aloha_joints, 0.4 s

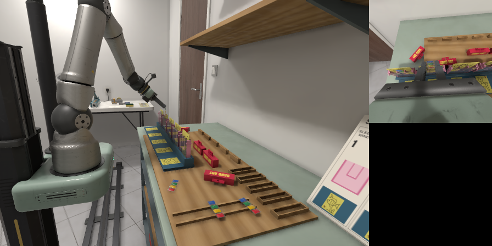R joints -43 14 20 124 -78 46 119, 396 356 189, 75 3 -66, 5 -100 0, 22. Torso joints 460. Base. Camera 219 -665 364, 28 93 -26, 96 -28 3
[-0.752, 0.237, 0.356, 2.160, -1.362, 0.801, 2.078, 0.20, 0.460, 0.000, 0.000, 0.000]

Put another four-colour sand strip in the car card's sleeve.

[-0.756, 0.248, 0.354, 2.160, -1.368, 0.807, 2.094, 0.11, 0.460, 0.000, 0.000, 0.000]
